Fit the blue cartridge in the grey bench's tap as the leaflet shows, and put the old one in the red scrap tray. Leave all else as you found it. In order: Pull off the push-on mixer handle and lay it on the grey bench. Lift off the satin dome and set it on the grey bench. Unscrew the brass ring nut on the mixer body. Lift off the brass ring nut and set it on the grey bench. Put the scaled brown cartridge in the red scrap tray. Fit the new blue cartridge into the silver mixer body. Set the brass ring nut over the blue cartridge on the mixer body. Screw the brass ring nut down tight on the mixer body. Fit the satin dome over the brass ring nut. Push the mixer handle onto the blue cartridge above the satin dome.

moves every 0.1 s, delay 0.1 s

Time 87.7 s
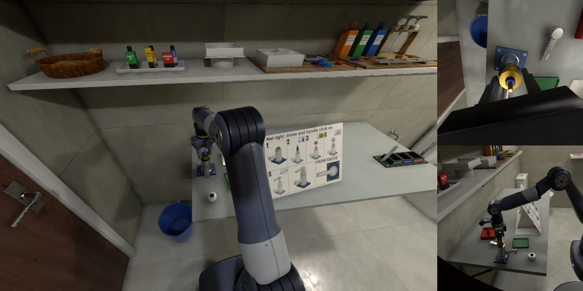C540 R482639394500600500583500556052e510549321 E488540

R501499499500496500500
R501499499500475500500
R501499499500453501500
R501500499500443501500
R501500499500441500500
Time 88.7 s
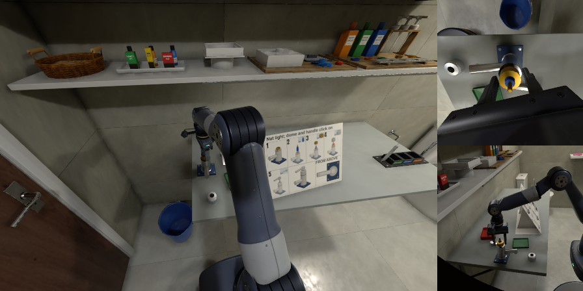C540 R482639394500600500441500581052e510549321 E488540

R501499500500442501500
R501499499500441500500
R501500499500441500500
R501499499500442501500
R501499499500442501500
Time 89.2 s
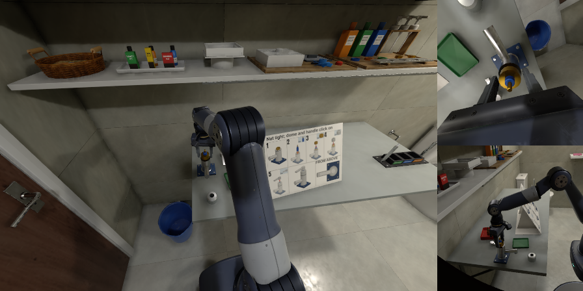C540 R482639394500600500401500483052e510549321 E488540

R501499499500441501500
R500499499500440500500
R501499500500441500500
R501500499500442501500
R501500499500441501500
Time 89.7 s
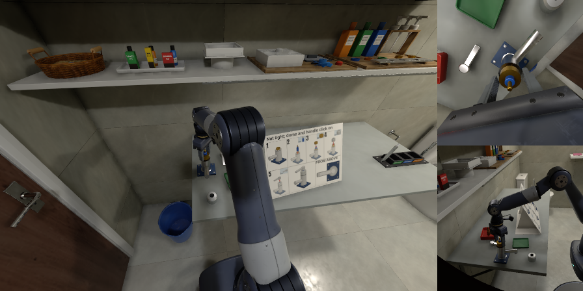C540 R482639394500600500472500404052e510549321 E488540

R501499499500442500500
R501499499500441500500
R500499499500441501500
R500499499500442501500
R501499500500445500460
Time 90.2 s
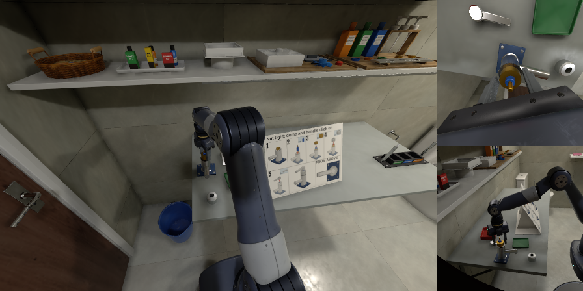C540 R482639394500600500566500425052e510549321 E488540

R501499500500466500460
R501499499500489500460
R500499499500498500490
R500499499500502500490
R500499499500516500490
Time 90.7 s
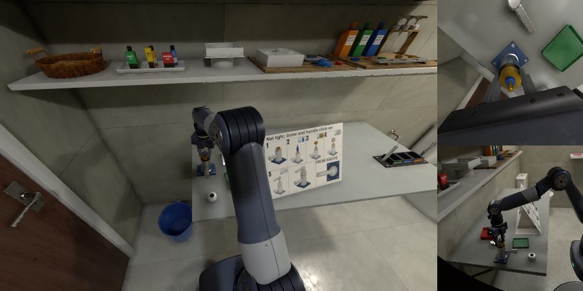C540 R482639394500600500595499468041e510549321 E488540

R500499499500532500500
R500499499501546500500
R500499499501555499500
R500499499500559499500
R500499500500560499500
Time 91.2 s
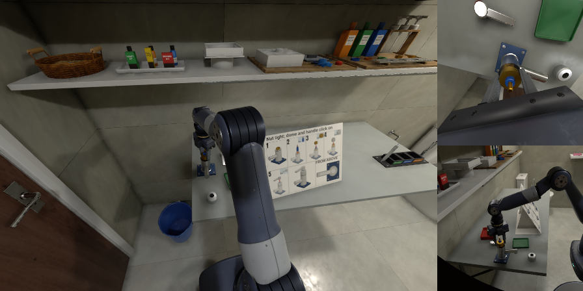C540 R482639394500600500547500412041e510549321 E488540

R500499500500560499500
R500499500500560499500
R500499500500559499500
R500499500500559499500
R500499500500560499500
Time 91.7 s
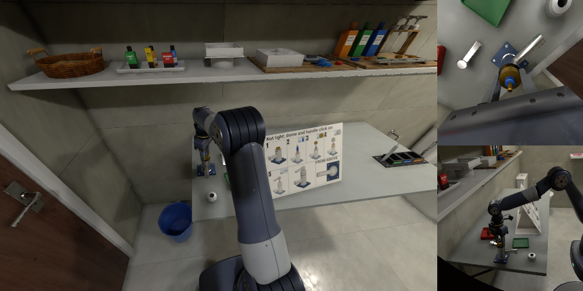C540 R482639394500600500441500419041e510549321 E488540

R500499500501559499500
R500499500501560499500
R500499500500560499500
R501499500500560498500
R501499500500558498500
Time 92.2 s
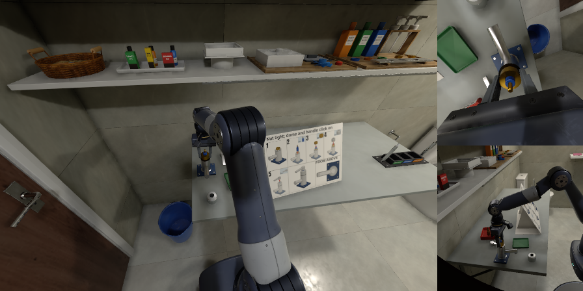C540 R482639394499600500401499517041e510549321 E488540

R501499500500551498500
R501499500500541498500
R501499500500523498500
hold
hold
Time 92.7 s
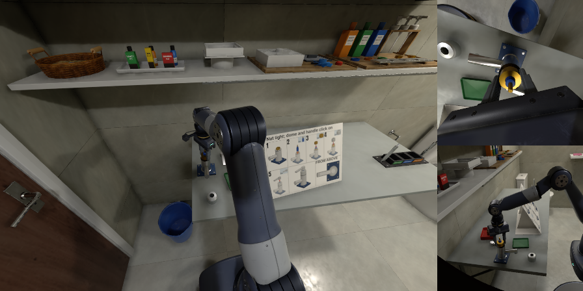C540 R482639394499600501436499577041e510549320 E488540

hold
R501499500499515499500
R501499500499531499500
R501499500499545499500
R501499500499554499500
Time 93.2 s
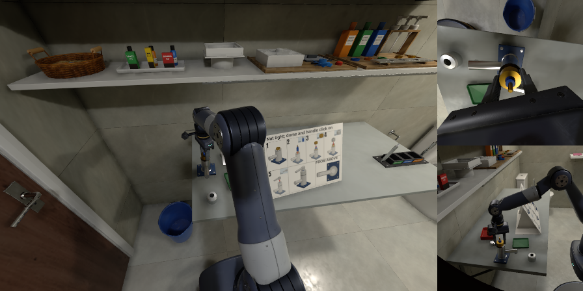C540 R482639394499600501461499592041e510549320 E488540

R501499500500561499490
R501499500499559499490
R500499500499550499460
R500499500500539499490
R501499499500523500490
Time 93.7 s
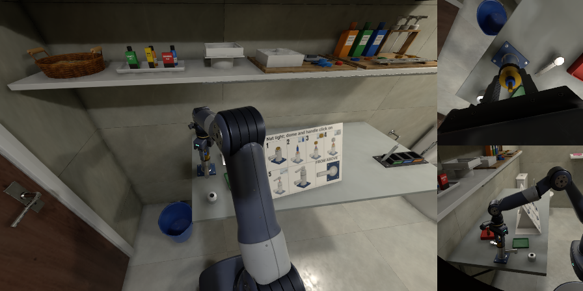C540 R482639394500600500555500583042e510549321 E488540

R502500499499509500490
hold
R501499499500502500500
hold
hold
R501499499500502500521
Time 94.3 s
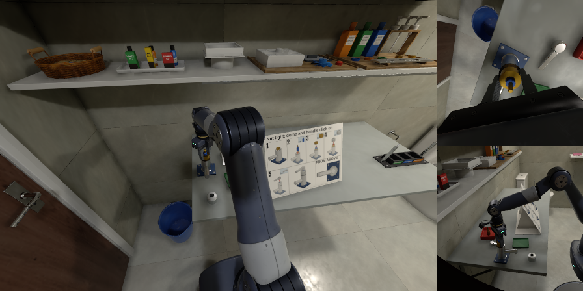C540 R482639394500600500565500576041e510549321 E488540

hold
hold
hold
hold
hold
R501494499500498500508
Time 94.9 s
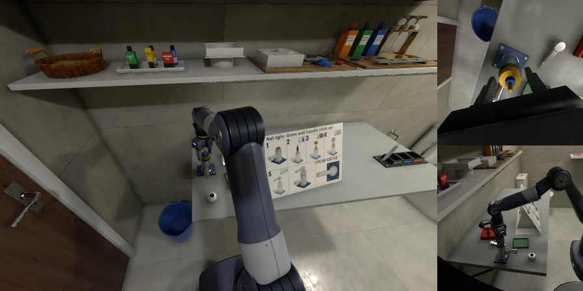C540 R482639394500600500566500575062e510549321 E488540

R501483499500494500500
R501473500500488501500
R501468500500482501500
R502471495500478500500
R503480487500477500500
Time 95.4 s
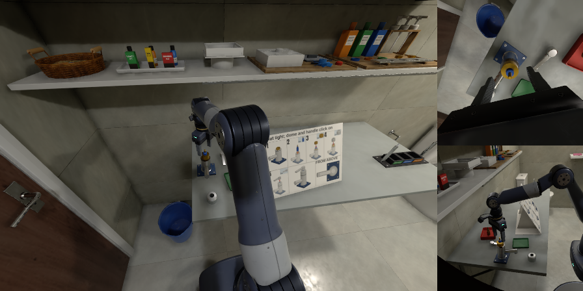C540 R483626393500600500545500590070e511546317 E488540

R505488478500473500500
R507495467500464500500
R509498461500457501500
R510498460499454501500
R509500461499453500500
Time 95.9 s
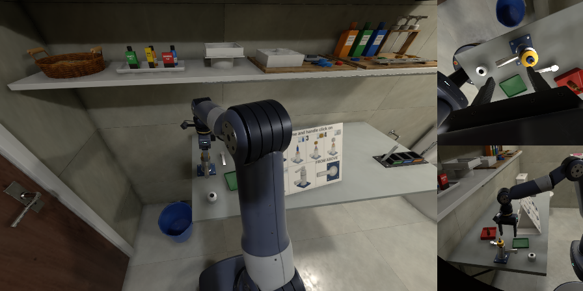C540 R486623376500600500476500597070e516537302 E488540

R508502462500453500500
R508506462499453500500
R509513463499452500500
R508522468499453501500
R507532472499454501500
